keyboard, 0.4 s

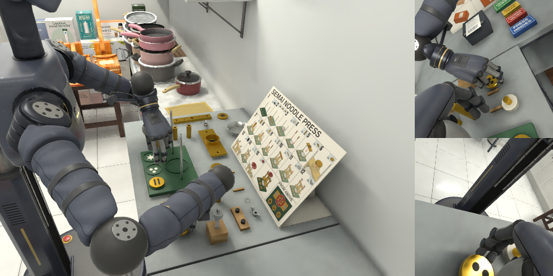R -55 701 552, 0 100 0, -98 0 22, 43, tips 15 15 124, 24 74 126, 6 74 125, -9 40 58, -21 40 53. L -145 576 728, 0 100 -1, -50 1 87, 62, tips 15 -8 124, 24 -85 125, 6 -86 126, -10 -40 66, -21 -40 59. Base. Camera 726, 2 57 82, 100 -4 0

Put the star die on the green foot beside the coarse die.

R> a33 r41 w48 e15 x15 ring -1 3 -1 little 0 1 -1 L> d25 r82 w54 q9
